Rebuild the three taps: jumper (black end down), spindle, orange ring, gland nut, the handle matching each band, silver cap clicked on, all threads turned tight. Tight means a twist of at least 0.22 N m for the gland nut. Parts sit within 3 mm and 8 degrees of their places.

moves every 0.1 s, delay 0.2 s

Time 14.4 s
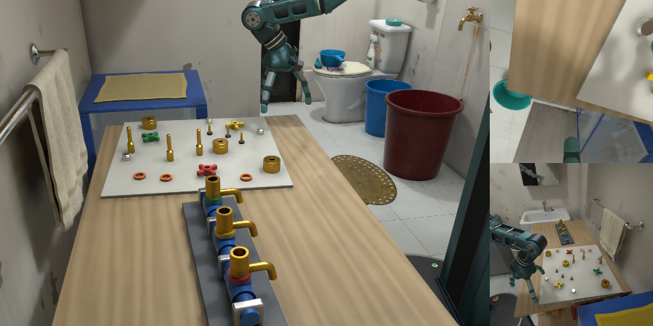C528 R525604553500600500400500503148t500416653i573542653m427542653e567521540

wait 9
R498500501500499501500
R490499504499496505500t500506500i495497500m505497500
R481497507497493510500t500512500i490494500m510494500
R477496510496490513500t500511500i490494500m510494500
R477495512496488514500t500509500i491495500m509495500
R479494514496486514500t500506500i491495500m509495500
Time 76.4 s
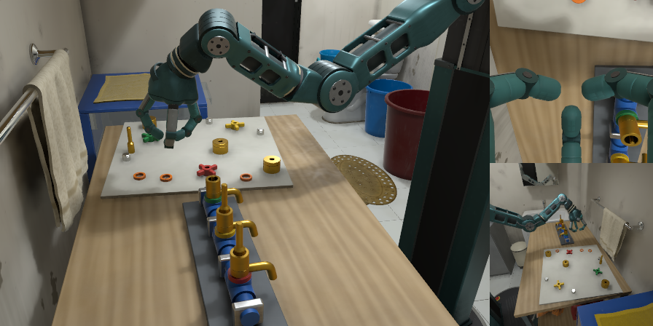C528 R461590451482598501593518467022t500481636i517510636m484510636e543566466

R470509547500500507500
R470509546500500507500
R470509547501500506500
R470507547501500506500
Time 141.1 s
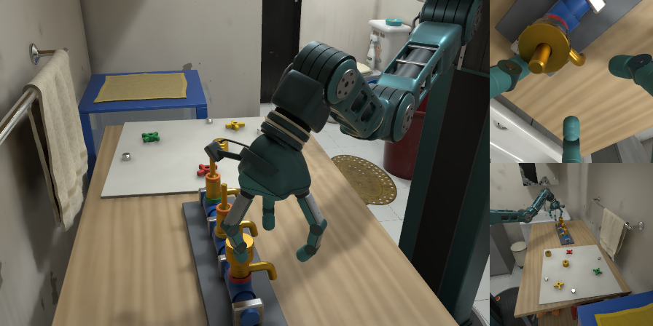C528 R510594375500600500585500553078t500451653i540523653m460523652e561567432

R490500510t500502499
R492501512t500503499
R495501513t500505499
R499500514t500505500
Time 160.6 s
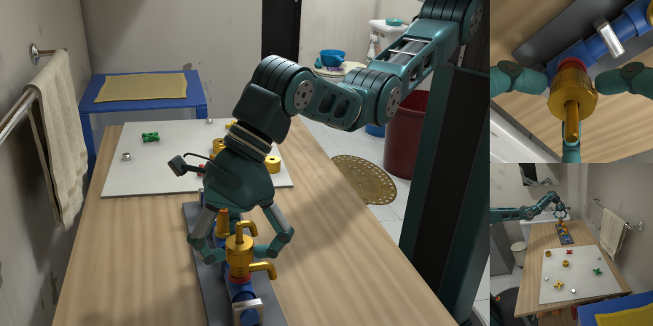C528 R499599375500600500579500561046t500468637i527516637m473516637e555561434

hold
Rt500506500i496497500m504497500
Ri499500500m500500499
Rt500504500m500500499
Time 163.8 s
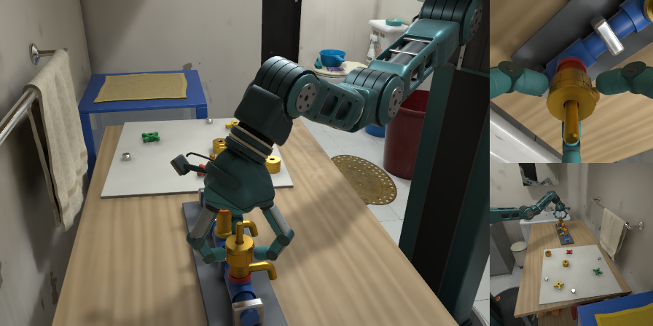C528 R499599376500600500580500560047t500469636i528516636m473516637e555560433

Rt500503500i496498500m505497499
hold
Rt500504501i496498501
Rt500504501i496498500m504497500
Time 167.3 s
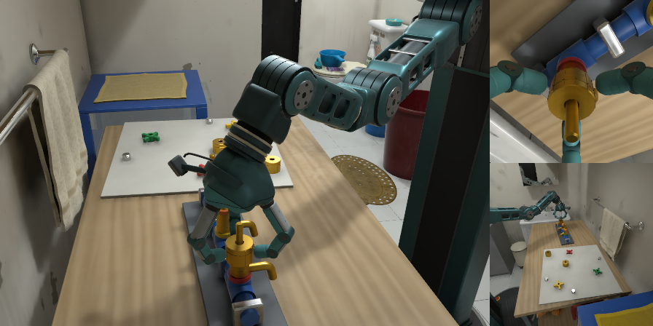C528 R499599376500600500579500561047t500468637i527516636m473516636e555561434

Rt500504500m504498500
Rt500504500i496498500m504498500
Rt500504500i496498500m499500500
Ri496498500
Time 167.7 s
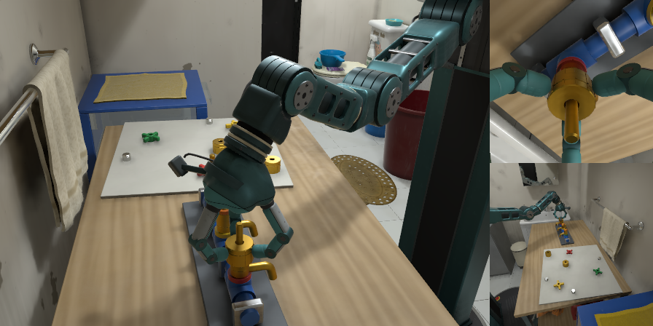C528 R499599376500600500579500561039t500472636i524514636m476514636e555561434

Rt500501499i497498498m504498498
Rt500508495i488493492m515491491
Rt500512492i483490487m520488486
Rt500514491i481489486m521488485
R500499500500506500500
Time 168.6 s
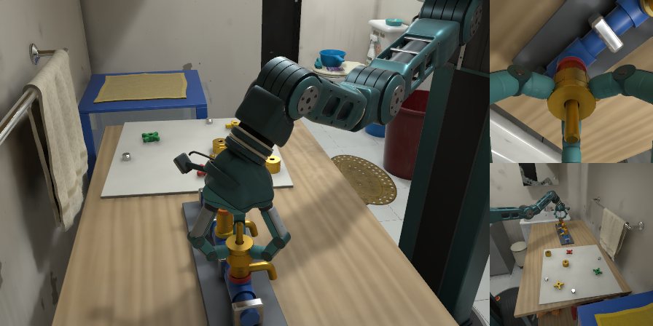C528 R499599376500600500593500538034t500475635i522513636m478513636e556558431

R500499500500524500500
R500499500500511500500
hold
hold
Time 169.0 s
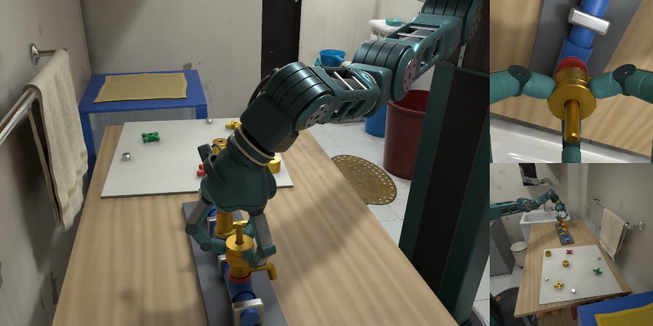C528 R499599376500600500600500504034t500476636i522513636m478513636e557546428

Rt500516489i477487482m523487483
R500499500t500506497i490494495m510494495
Rt500499500i500500501m500500501
Ri501500500m499500500
Rt500498500i502501500m498501500
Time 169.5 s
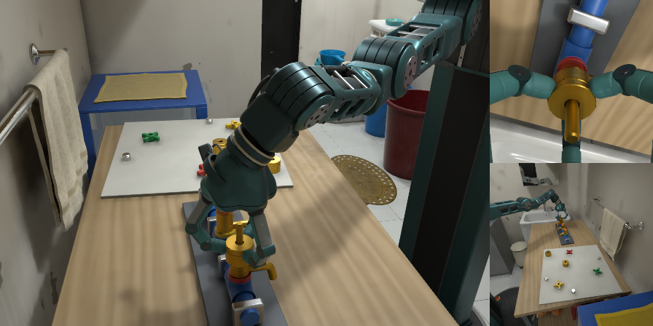C528 R499599376500600500600500504034t500475636i522513636m478513636e557546428

R500500500500499500500t500497499i502501499m498501499
R500500500500488500500t500494500i504502500m496502500
R500501501500475500500i504502500
R500502501500467500500t500497501
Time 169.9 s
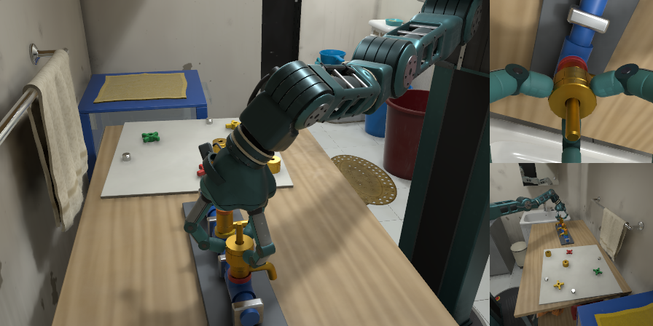C528 R499599375500600500600500506039t500473636i524514636m476514636e557549429

R500501501500462500500i501501500
R500500501500464500500
R500500500500478500500
hold
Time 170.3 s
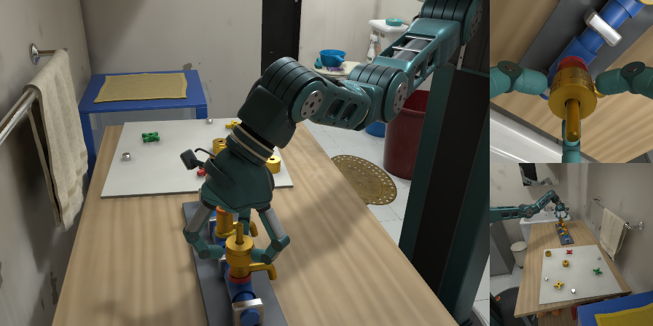C528 R499599376500600500586500551047t500468636i527516636m473516636e556561433

hold
Rt500503500i496498500m504498500
Rt500504500
Rt500504500i496498500m504498500
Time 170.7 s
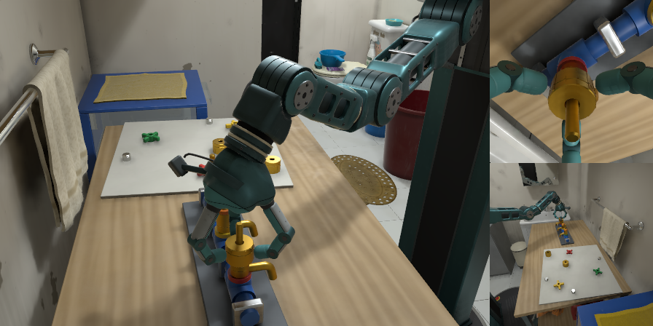C528 R499599375500600500579500561047t500468637i527516636m473516636e555561434

Rt500505500i496498500m504497500
Rt500504500i496498500m504498500
Rt500501500i498499500m500500499
Rt500505496i491495494m509495494
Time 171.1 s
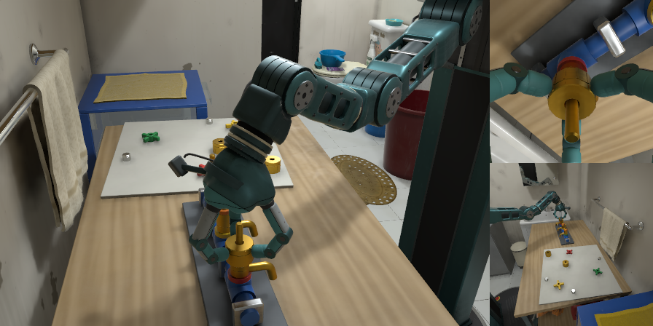C528 R499599375500600500579500561037t500473637i523513636m477513637e555561434

Rt500514491i481489485m520489485
Rt500517488i477487481m524486481
Rt500514492i480489486m521488486
R500500500500506500500t500515490i478487483m523487483
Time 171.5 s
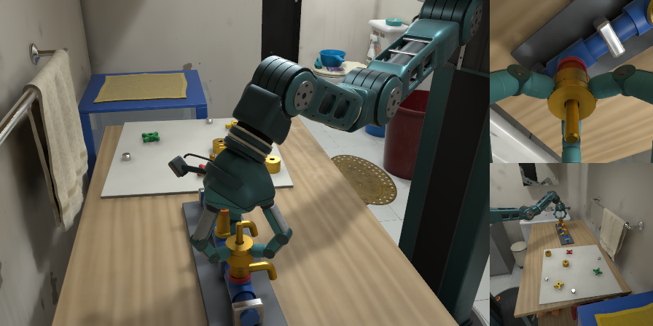C528 R499599375500600500579500561034t500475635i522512636m478513635e555561434

R500500500500522500500t500517489i475486480m525485480
R500500500500536501500t500519487i473485477m528484477
R500500500500541501500
R501501500500539501500i473485476m528484476
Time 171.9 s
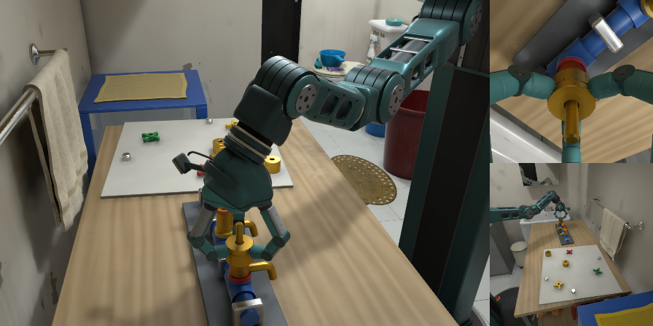C528 R499599376501600500592500539034t500476636i522513636m477513636e556558432

R500502500501526500500m528484476
R499502500501512500500
hold
hold
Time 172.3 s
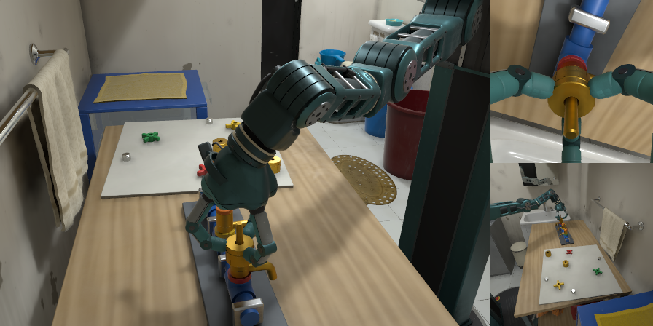C528 R500598375499600500600501505033t500476636i522513636m478513636e557546428

Rt500516490i477487483m523487483
Rt500506497i490494495m510494495
Rt500499500i499500500m501500500
R500502500i501500500m499500500
Rt500497500i501501500m499501500
Rt500497500i502501500m499501500
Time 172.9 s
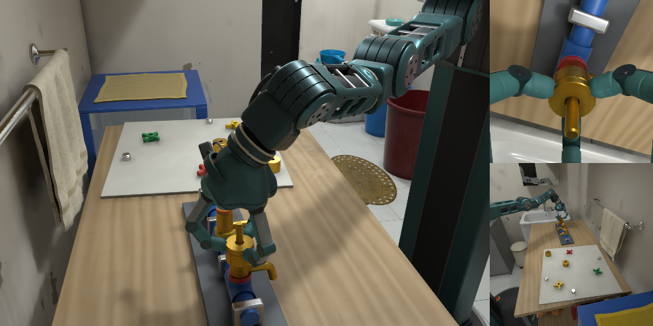C528 R499598375499600500600501504035t500475636i522513636m477513636e557546428

Rt500494500i504502500m496502500
R500498501i506503500m495503500
R500494501500498500500i504502500
R500488500500496500500m498501500
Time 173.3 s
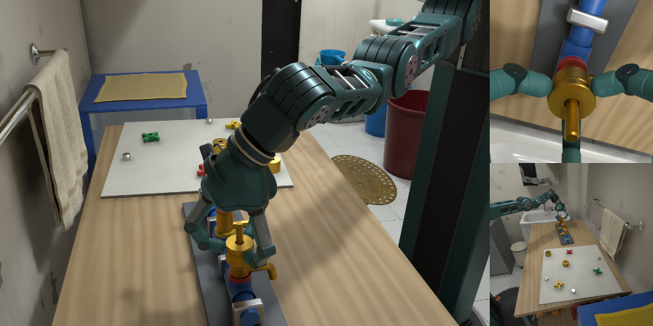C528 R499599376500600500600500503042t500470636i525514636m475514636e557547428

R499478501
R499468504
R497464516500501500500
R496466528500502500500
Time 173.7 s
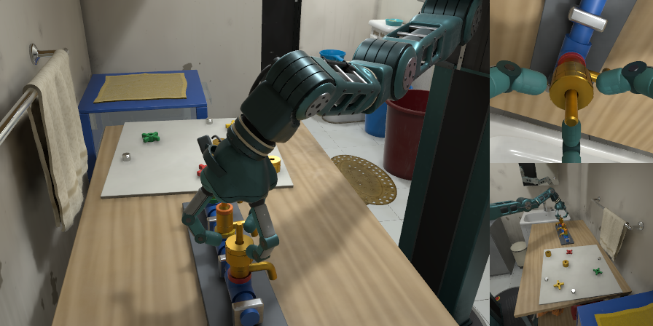C528 R499592376500600500600500506048t500468636i528516636m472516636e557545428

R494475540500502499500
R493484549500502499500
R492493555500502499500
R491499557501502500500
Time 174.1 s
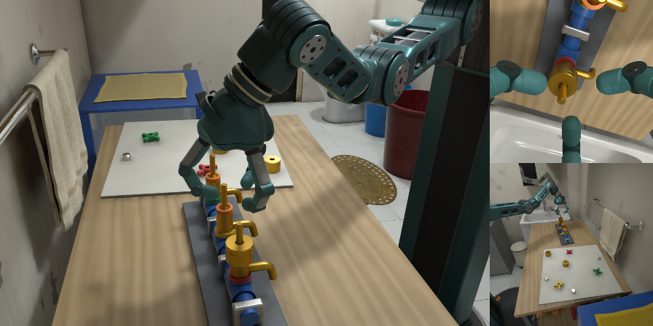C528 R498581385499600499600501504048t500468636i528516636m472516636e554552432

R491503557501502500500
R492505557501502499500
R491506557501502499500
R491506557501502499500
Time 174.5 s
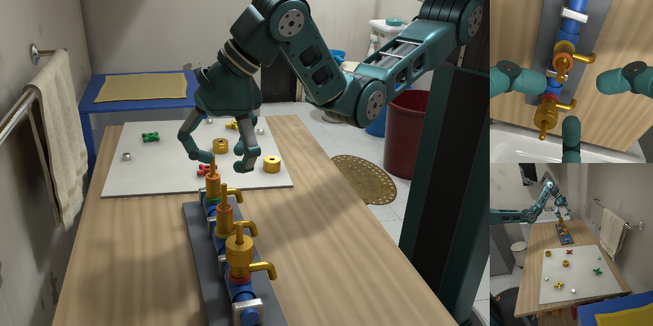C528 R494579408499600499600501502048t500468636i528516636m472516636e549566442

R491506556500503500500
R492505556
R492506556501502500500
R491506556501502499500
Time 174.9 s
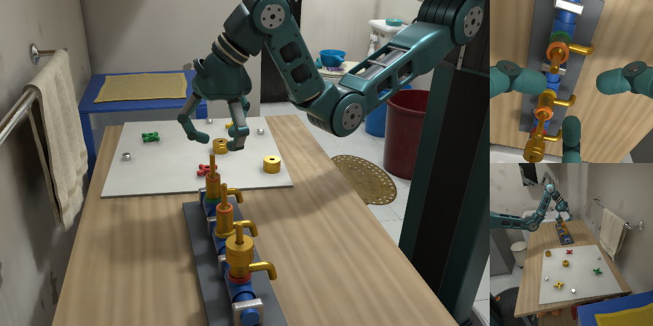C528 R491582434499600499600501498048t500468636i528516636m472516636e543576458

R491508555500505499500
R491511555500508500500
R492518551501512500500
R493525546501516500500
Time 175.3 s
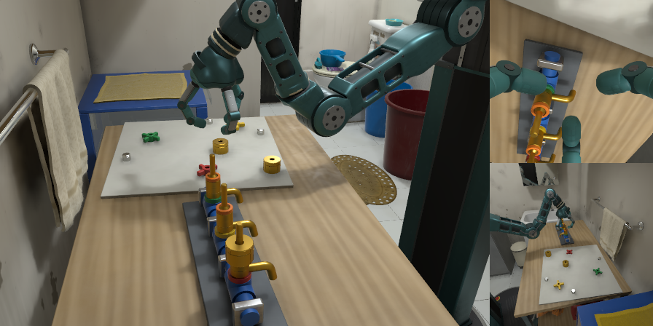C528 R487584454500600499600500494048t500468636i528516636m472516636e541580468

R495528533500516500500
R498527519500512500500
R499518507501507500500
R500508501
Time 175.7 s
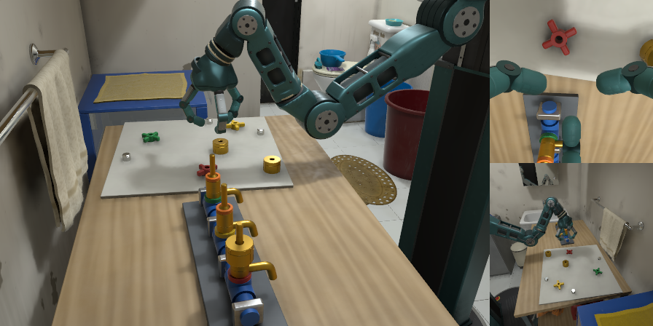C528 R485593473500600499597500475048t500468636i528516636m472516636e542587479

hold
hold
R500500500
R500501500
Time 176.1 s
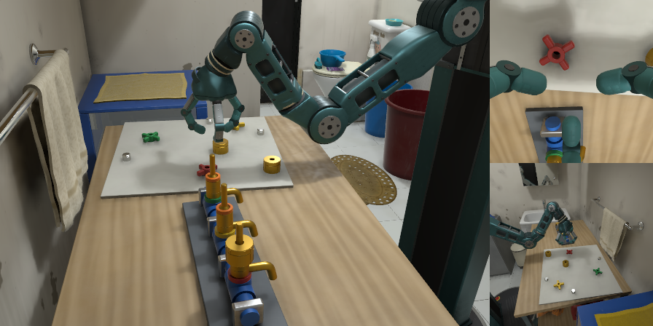C528 R484598475500600500595500469048t500468636i528516636m472516636e544590480

Re503498501
Re505496501
R500500500e506494502
Re507494502
Re509492502
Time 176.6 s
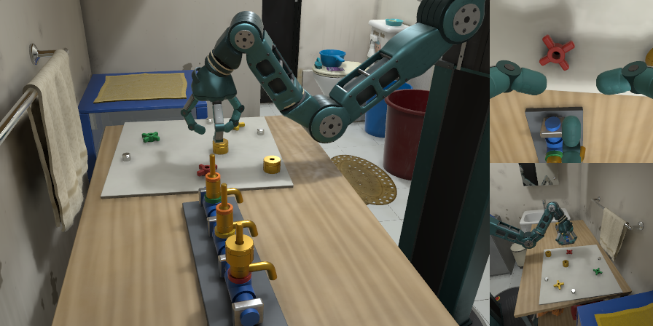C528 R484598475500600500595500469048t500468636i528516636m472516636e545588480

Re510491503
Re510490503
Re510490503
Re509490502
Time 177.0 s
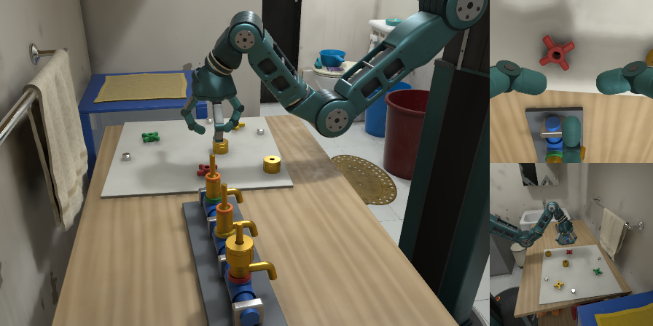C528 R484598475500600500595500469048t500468636i528516636m472516636e548586481

R500500500e508491502
Re506492502
R500499500e505494501
R500499500e503496501
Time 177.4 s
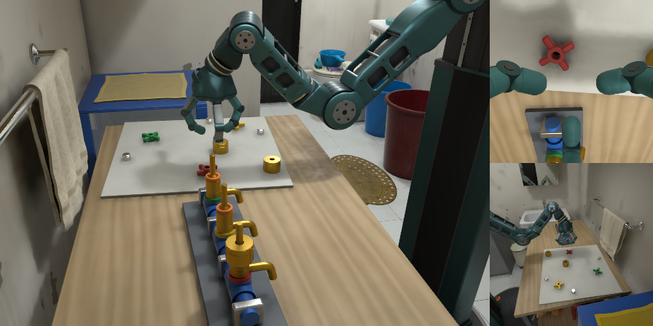C528 R484598475500600500595500469048t500468636i528516636m472516636e552581482

hold
hold
R502500500
R511503502
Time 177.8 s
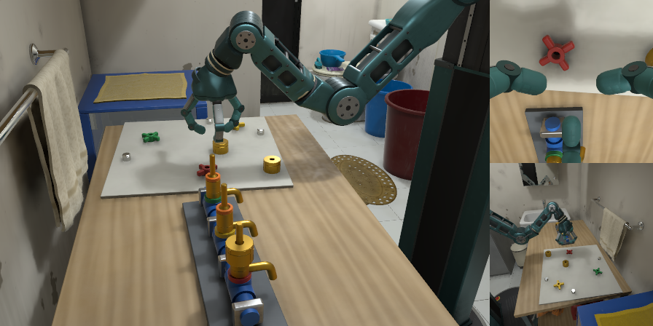C528 R484598475500600500595500469048t500468636i528516636m472516636e553580482

R523509504
R537515506
R547518507
R552520508
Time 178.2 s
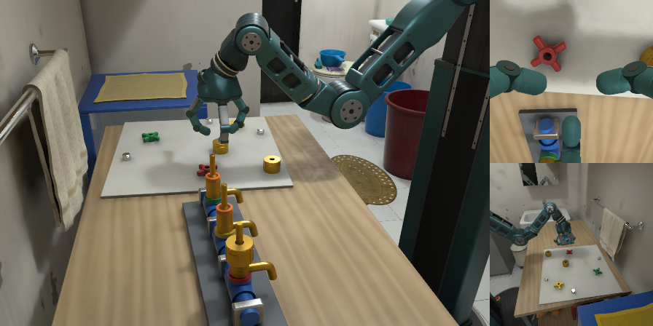C528 R490601476500600500595500469048t500468636i528516636m472516636e560586483

R550520508500501500500
R541517507
R529512505
R515506503
